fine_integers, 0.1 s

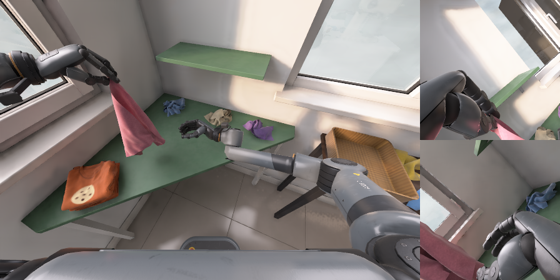R 543 116 953, -36 93 -8, 93 36 -1, 27, tips 17 25 124, 25 68 124, 6 69 124, -15 69 121. L 514 280 1207, 42 -49 -76, -51 56 -65, 0, tips 15 -42 123, 24 -51 125, 6 -51 126, -13 -47 121. Base. Head 0 50. Camera 127 0 1406, 64 0 -77, 0 -100 0
54337,11606,95264,-9867,-14228,-8948,2677,1659,2534,12382,2548,6850,12447,560,6871,12443,-1457,6926,12119,51394,27964,120719,-9806,25653,-9567,0,1529,-4243,12335,2382,-5116,12508,560,-5069,12642,-1259,-4743,12119,0,0,0,11,8808

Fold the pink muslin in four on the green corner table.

54358,11588,95258,-9870,-14230,-8948,2718,1642,2503,12386,2533,6880,12518,560,6892,12450,-1492,6916,12123,51402,27969,120713,-9811,25649,-9567,0,2077,-7040,10933,2287,-3372,11714,560,-3887,11993,-1307,-4770,12124,-10,1,2,14,8807
